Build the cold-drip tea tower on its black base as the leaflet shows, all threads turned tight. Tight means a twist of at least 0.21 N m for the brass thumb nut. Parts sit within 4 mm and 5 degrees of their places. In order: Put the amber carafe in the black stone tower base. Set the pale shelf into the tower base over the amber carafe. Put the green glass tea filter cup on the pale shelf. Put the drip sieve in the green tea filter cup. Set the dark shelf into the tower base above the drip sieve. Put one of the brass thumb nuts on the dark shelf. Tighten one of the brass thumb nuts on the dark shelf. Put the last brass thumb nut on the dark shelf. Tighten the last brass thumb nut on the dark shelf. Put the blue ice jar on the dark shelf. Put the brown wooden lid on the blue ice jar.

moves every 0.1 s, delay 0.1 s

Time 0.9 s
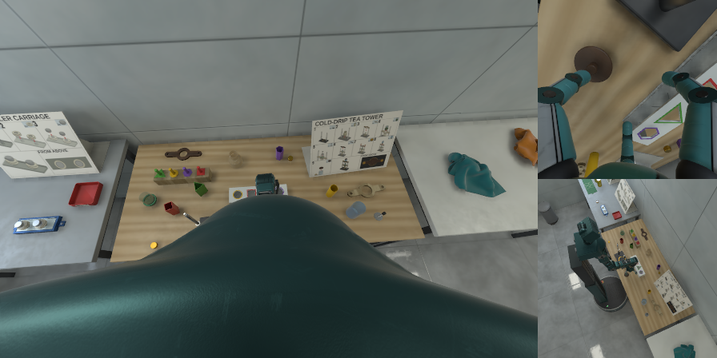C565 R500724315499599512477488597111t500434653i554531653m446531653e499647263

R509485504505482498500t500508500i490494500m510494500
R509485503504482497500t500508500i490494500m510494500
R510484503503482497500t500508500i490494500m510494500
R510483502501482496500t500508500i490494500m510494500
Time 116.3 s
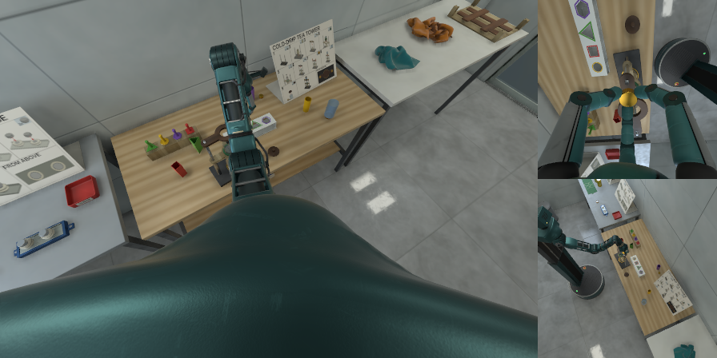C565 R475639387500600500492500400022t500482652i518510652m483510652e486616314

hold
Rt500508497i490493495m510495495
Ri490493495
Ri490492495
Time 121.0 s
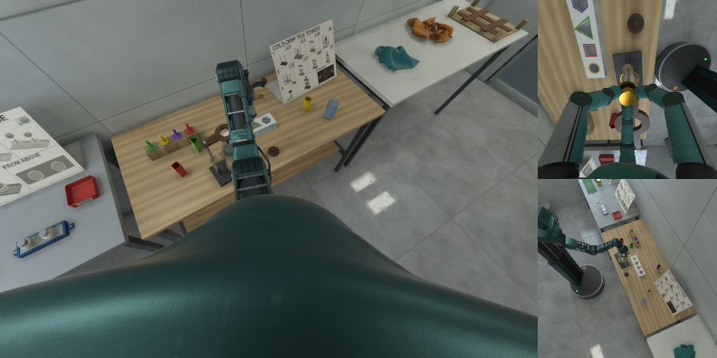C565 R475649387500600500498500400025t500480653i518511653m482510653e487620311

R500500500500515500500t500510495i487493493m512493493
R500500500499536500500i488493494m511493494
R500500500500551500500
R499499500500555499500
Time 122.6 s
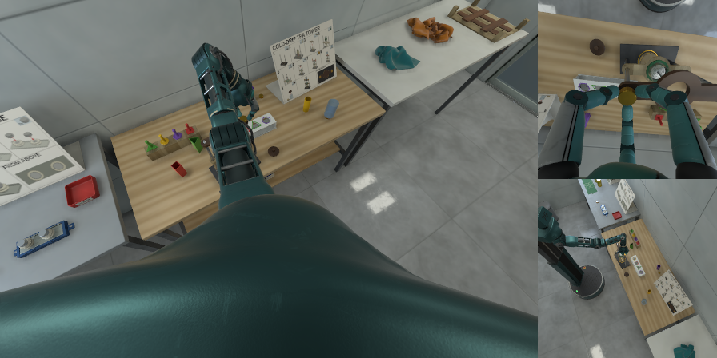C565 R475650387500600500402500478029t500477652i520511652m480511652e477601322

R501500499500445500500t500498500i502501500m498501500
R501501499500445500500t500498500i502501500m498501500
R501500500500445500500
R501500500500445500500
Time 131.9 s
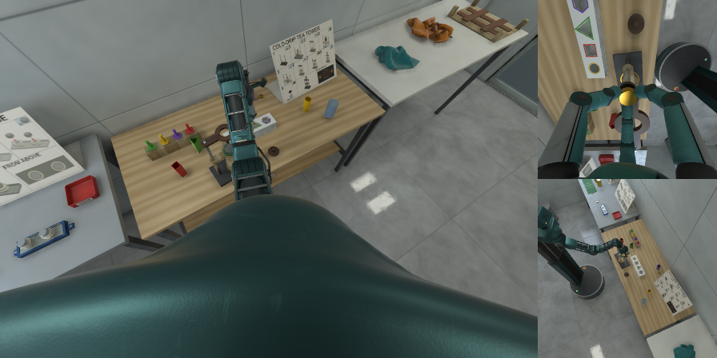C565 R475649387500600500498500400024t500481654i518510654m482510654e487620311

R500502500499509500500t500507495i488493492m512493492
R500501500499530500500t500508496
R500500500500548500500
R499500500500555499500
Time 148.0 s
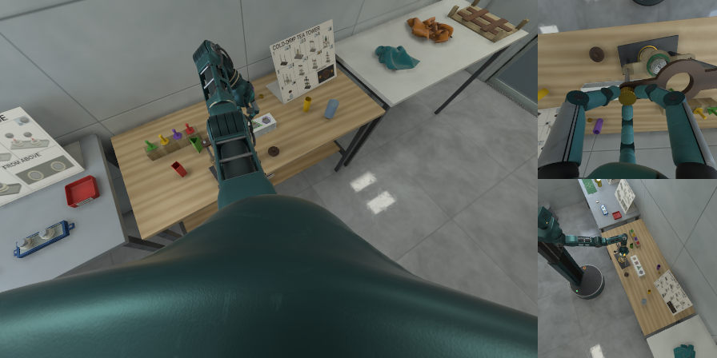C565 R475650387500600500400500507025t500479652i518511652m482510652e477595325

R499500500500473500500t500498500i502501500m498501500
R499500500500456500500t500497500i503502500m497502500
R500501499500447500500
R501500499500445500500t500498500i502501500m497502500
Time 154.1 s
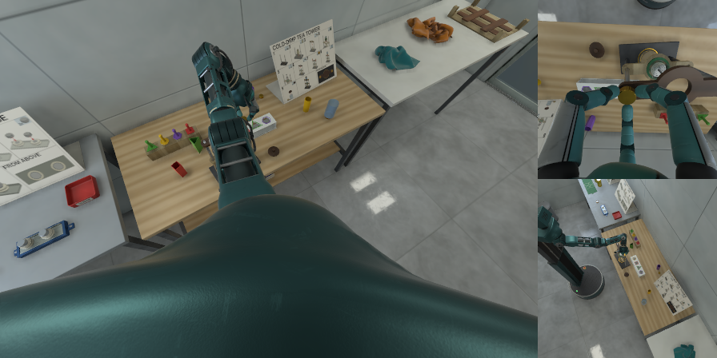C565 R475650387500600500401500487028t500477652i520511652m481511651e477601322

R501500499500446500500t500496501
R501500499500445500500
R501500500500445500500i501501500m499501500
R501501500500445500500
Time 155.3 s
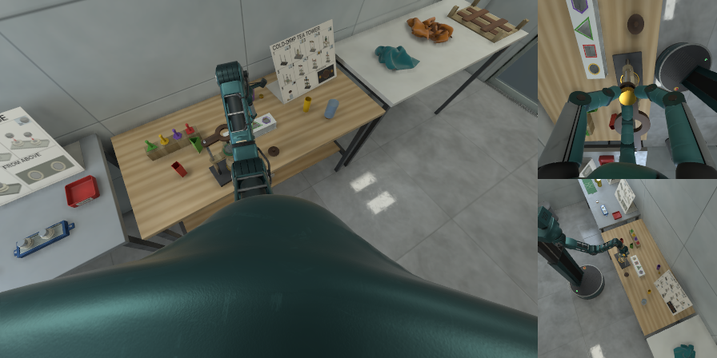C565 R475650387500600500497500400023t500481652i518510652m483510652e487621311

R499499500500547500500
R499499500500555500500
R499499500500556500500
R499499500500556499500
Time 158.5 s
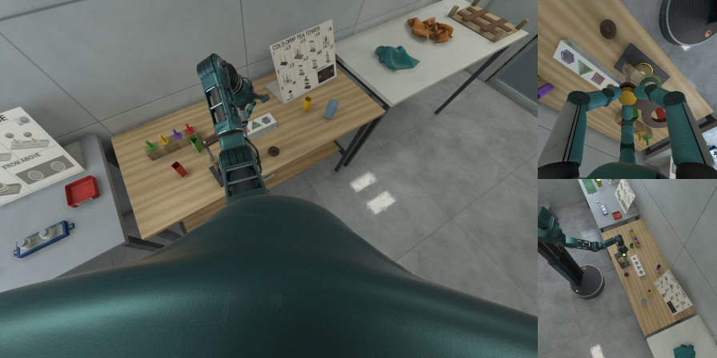C565 R475650387500600500420500440022t500481651i517510651m484510651e479612316

R499499500499550500500
R499499500499537500500
R500499500499517500500
R500499500500504500500
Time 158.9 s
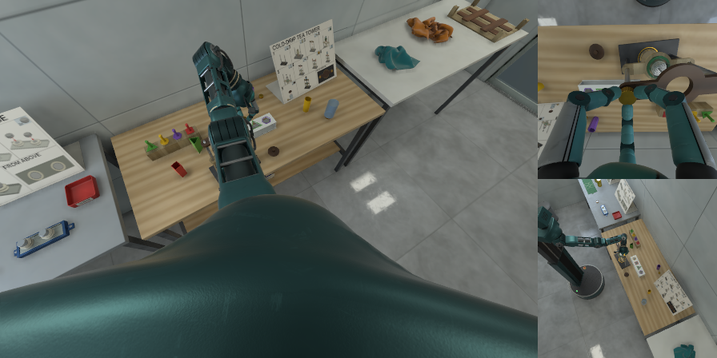C565 R475650387500600500400500505022t500481652i517510651m484509651e477596324

hold
R499499500500500500500
hold
hold
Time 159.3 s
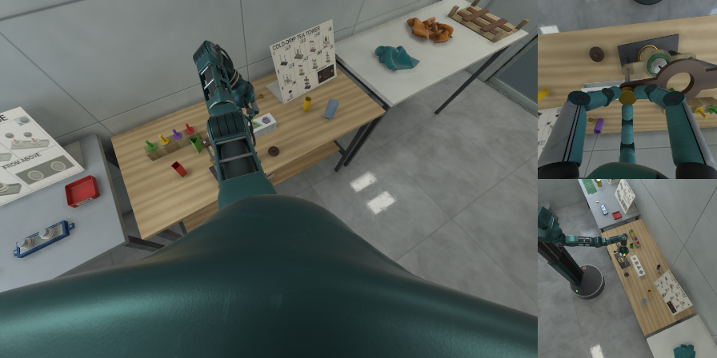C565 R475650387500600500400500509022t500481652i517510651m484509651e477595325

Ri490493495m510494495
R500499500500499500500t500504498i495497498m505497498
Rt500499500i500500501m500500501
R500500500500498500500i501500500m499500500
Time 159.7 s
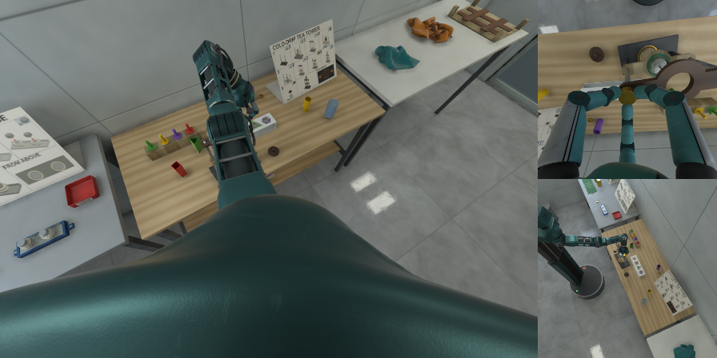C565 R475650387500600500400500508023t500480652i518510652m483510652e477595325

R500500500500494500500t500499500i501501499m499501499
R499501500500478500500t500498500i502501499m498501499
R499500500500459500500t500497500i503502500m497502500
R500500499500448500500t500497499
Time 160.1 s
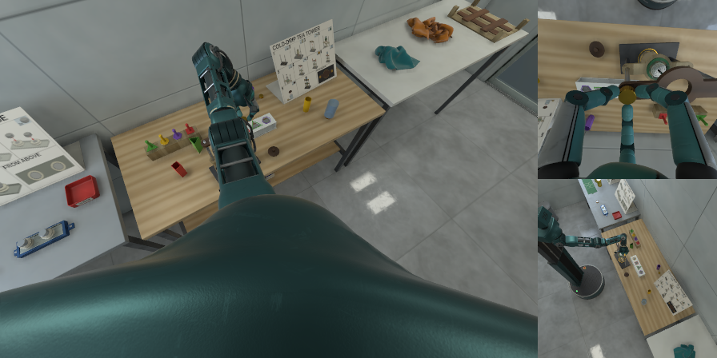C565 R475650387500600500401500486028t500477652i520511651m481511651e477599323

R501500499500446500500t500497500m497502500
R501501499500445500500i502501500m497501500
R501500499500445500500m498501501
R501500500500445500500t500499501i501501501m498501501
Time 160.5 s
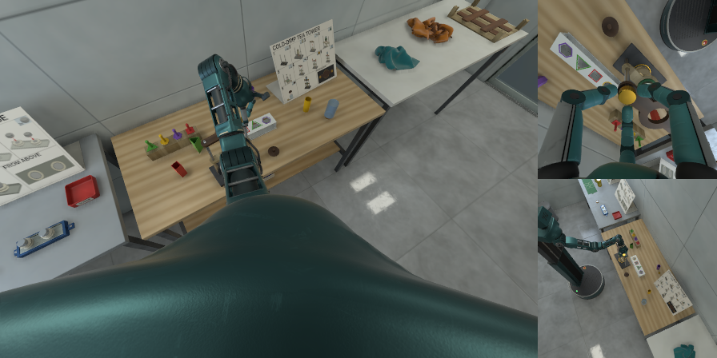C565 R475650387500600499441499419035t500474652i522513652m478513652e481614315

R501500500501447500500t500501501i499500501m500500501
R501500500501465500500t500507500i494497500m506497500
R501500500t500513500i489494500m510494500
Rt500509500i492496500m508495500
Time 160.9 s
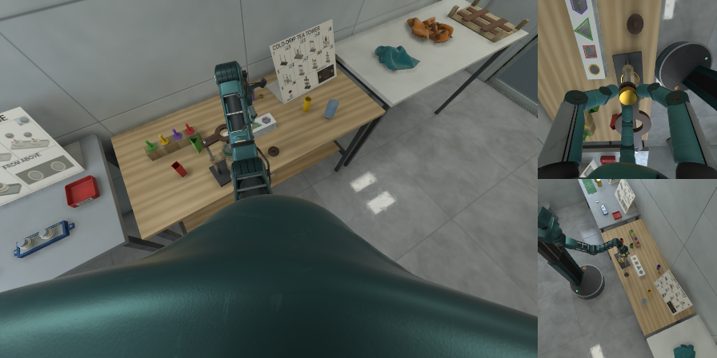C565 R475650387501600501498501400029t500478653i520512652m480512653e486620311

Rt500502499i496498498m504498498
Rt500505496i492495494m508496495
R500502500499503501500t500508495i489494493m510494494
R500501500499521500500
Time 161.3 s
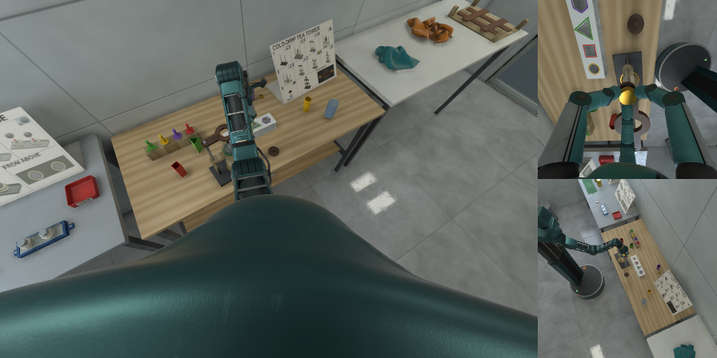C565 R475650387500600500497500400023t500481652i518510652m483510652e487620311

R500500500500542500500m509495495
R499500500500553500500t500508496m510494494
R499500500500556500500t500509496i488493494m511494494
R499500500500556499500
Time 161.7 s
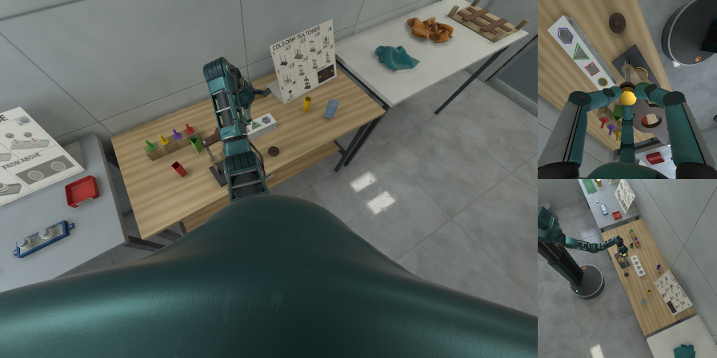C565 R475650387499600500442499419022t500481652i517510652m483510651e483617313

R499499500500556499500
R499499500500553499500
R499499500499550500500i489493495m510494495
R499499500499536500500t500504498i495497498m505497498
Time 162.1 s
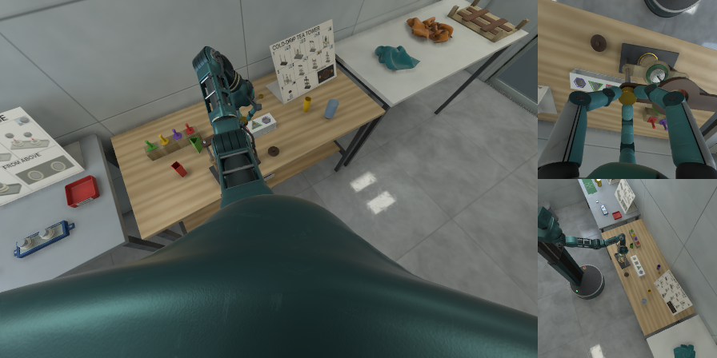C565 R475650387500600501401500484022t500481652i517510652m483510651e477605320

R499499500500516500500t500499500i500500501m499500500
R499499500500503500500i501500500
R499500500500498500500t500499500i501501500m499501500
R500500500499485500500t500498500i502501499m498501500
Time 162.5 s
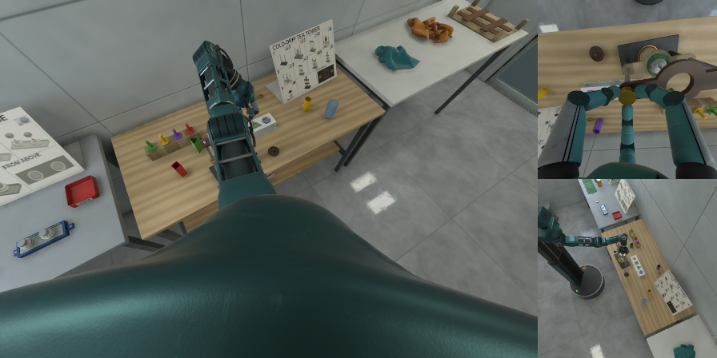C565 R475650387500600500400500507025t500479652i519511652m482510652e477596325

R500500500499465500500t500497500i503502500m497502500
R500500500500452500500t500495500i504502500m496502500
R500500499501447500500m496502500
R501500499500445500500i502501500
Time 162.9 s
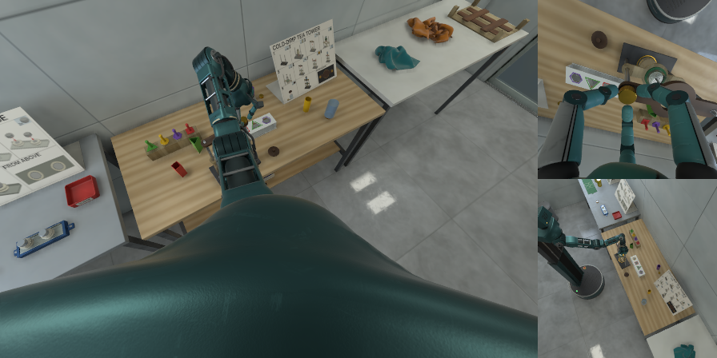C565 R475650387500600500410500456034t500474652i522513652m479512652e478606319

R501500499500445500500m498501501
R501500500500445500500
R501501500500445500500
R501500500501457500500t500506500i496497500m504497500
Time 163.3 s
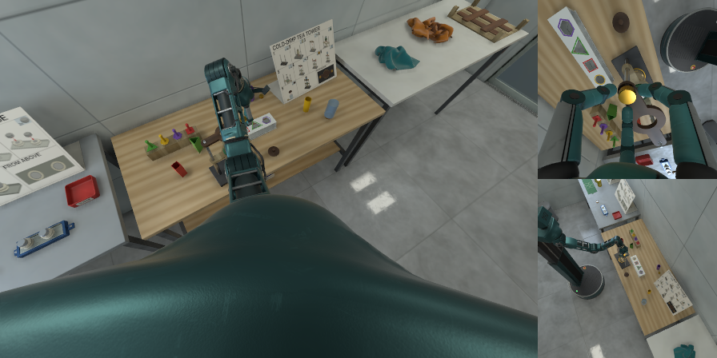C565 R475650387500600499469500405037t500473652i523513652m476514653e483618312

R501500500501478501500t500511500i491495500m509495500
Rt500512500i490494500m511494500
Rt500502499i498499499m503498499
R500501500499501500500t500503497i495497496m505497496
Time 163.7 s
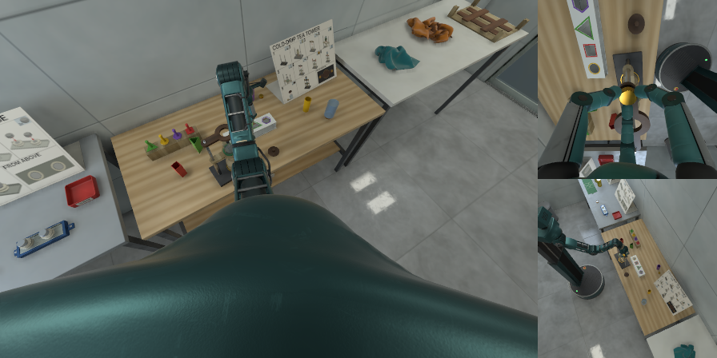C565 R475650387500600501498501400024t500481654i518510654m482510654e487620311

R500501500t500507496i490494494m509495494
R500500500500513500500
R500499499500534500500i491495496
R499500499500550500500t500506497
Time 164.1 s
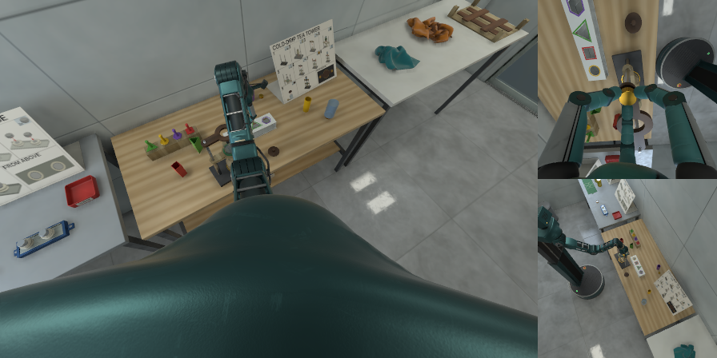C565 R475650387500600500484500401023t500481652i517510652m483510652e486620311

R499500500500555499500t500507497m509495496
R499499500500556499500t500508496i490494495m510494495
R499499500500556499500t500509495i489493494m512493494
R499499500500555500500i489493494m511493494
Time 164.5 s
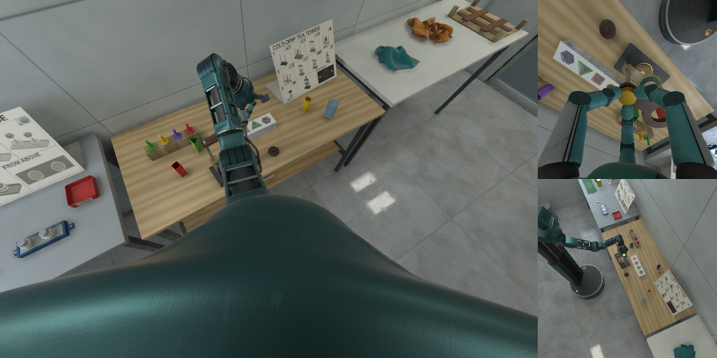C565 R475650387499600500419500441022t500481652i517510652m483510652e480613315

R500499500500552500500t500510496
R500499500499544500500i489493494
R499499499499526499500
hold
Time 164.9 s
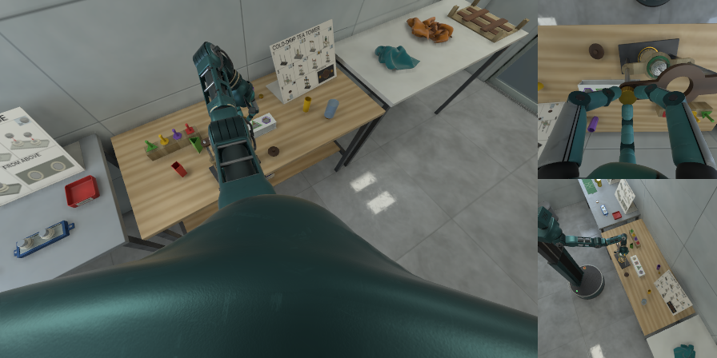C565 R475650387500600500400500505022t500481652i518510651m484509651e477598324

hold
Rt500509496i490493495m509494496
R500500500500499500500t500504498i495497498m504497498
R500500500500498500500t500499500i501500500m500500499
R500499500500498500500m499500500
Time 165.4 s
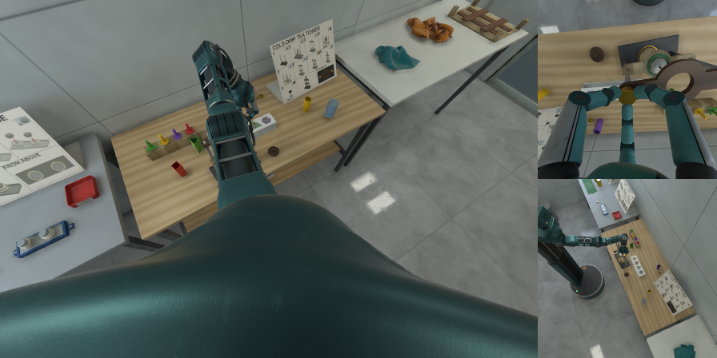C565 R475650387500600500400500507022t500480652i517510651m484509651e476595325

R500500500500498500500t500499500i501501500m499501500
R500500500500495500500t500498500i502501500m498501500
R500500500500482501500t500496500i503502500m497502500
R500500499500467501500t500493500i506503500m494503500
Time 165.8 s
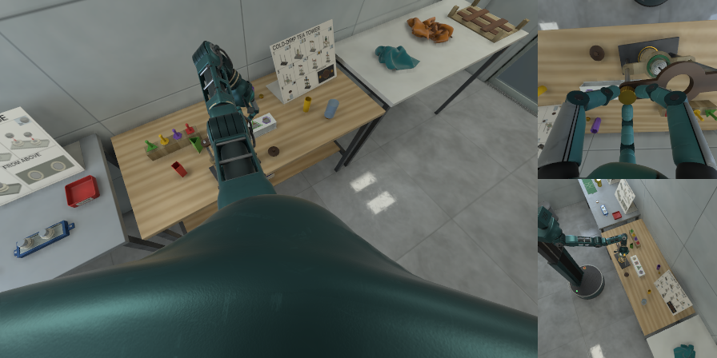C565 R475650387500600500400500503027t500478652i519511652m482510651e477596324

R500500499500459500500m494503501
R500500499500461499500i503502501
R500500500500475499500
hold
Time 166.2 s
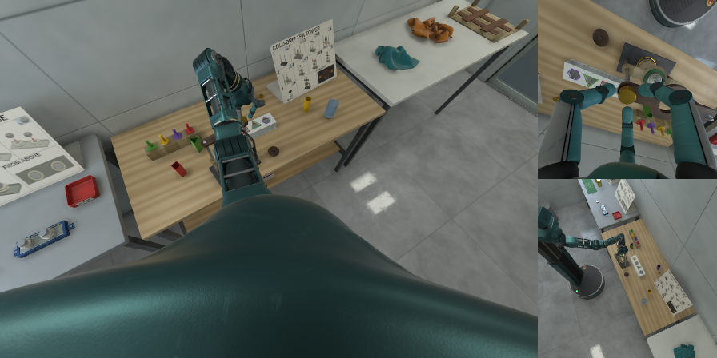C565 R475650387500600500412500453040t500471652i525514652m476514652e478609318

Rm499501500
R501501500500500501500t500502500i497498500m502499500
Rt500505500i495497500m504498500
hold
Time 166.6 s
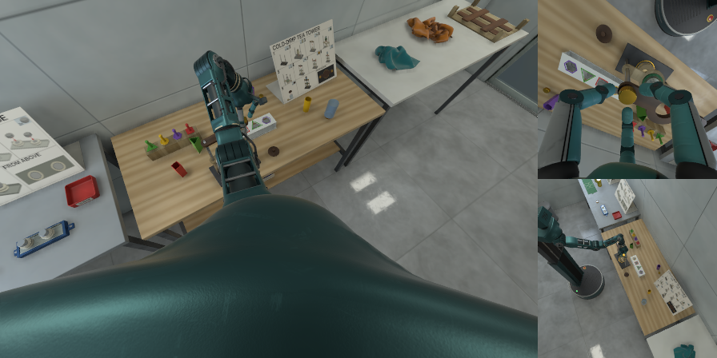C565 R475650387500600500416500445040t500471652i524514653m475514652e479611317

R500499500t500505500i495497500m504498500
Rt500505500i495497500m504498500
Rt500505500i495497500m504498500
Rt500505500i499499499m504498500
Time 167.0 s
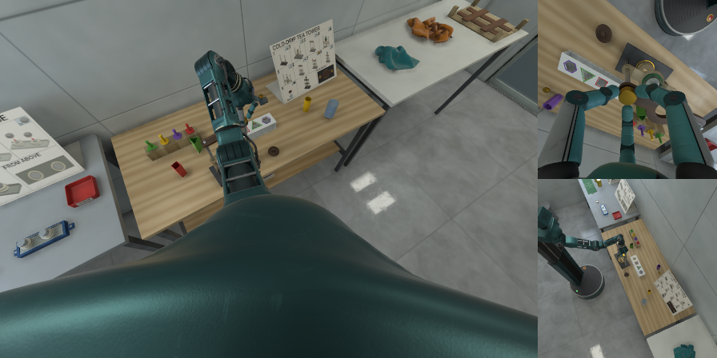C565 R475650387500600500416500445028t500478652i519511653m480511652e479611317

Rt500499500m504498500
Rt500505498i491495496m506496497
Rt500515493i479488489m518490490
R500500500500502500500t500521490i473485484m523487485
R500500500501509500500
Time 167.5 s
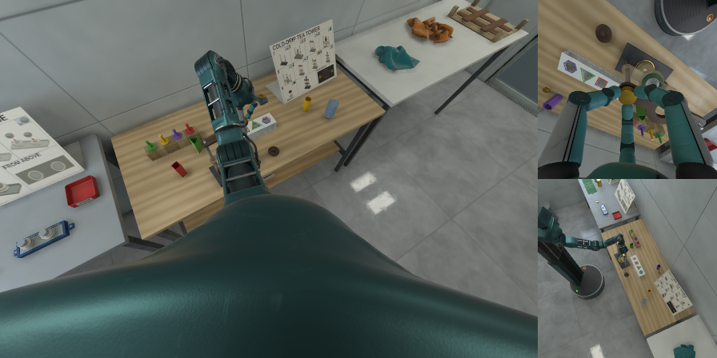C565 R475650387500600500416500445022t500480652i517510652m484510652e479611317

R500500500500517500500t500519490
R499500500500522500500
R499500500500523500500t500521488i473484482m525485483
R499499500500523500500t500524486i470482479m528484480
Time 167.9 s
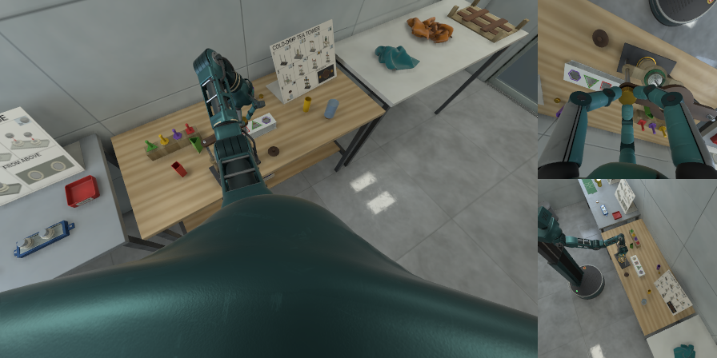C565 R475650387500600500407500464021t500481652i516509652m484509652e478607319

R499499500500523500500t500526485i467481476m531482477
R499499500500523500500
R499499500500522500500
R500499500500515500500
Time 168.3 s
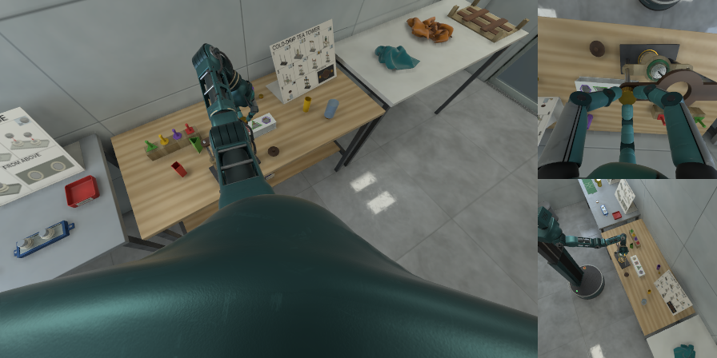C565 R475650387500600500400500495020t500482652i516509652m484509652e477599323

hold
hold
R499499500500502500500t500520489i474485484m524486484
Rt500507497i491494496m509495496
